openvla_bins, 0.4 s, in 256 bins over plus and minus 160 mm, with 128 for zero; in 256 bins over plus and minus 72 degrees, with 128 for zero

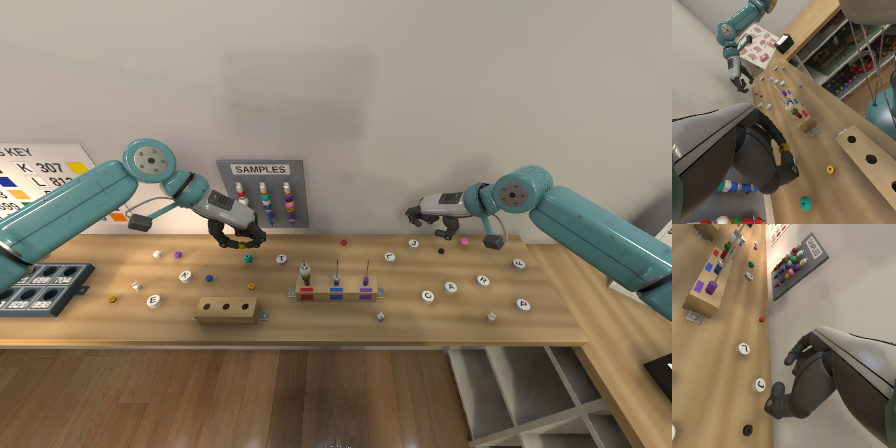R 215 15 617, 4 55 83, -83 -44 33, 19, tips 17 23 106, 17 70 108, 6 44 74. L -189 49 541, 0 71 71, -100 3 -4, 3, tips 18 -33 106, 18 -59 108, 6 -44 63. Base. Head 0 45. Camera 548, 0 -71 -71

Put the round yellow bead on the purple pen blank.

193 134 169 138 117 105 51 128 128 128 128 128 128 128 128 128 206 128 114 128 139 139 0 128 128 128 128 128 128 128 128 128 128 128 128 128 128
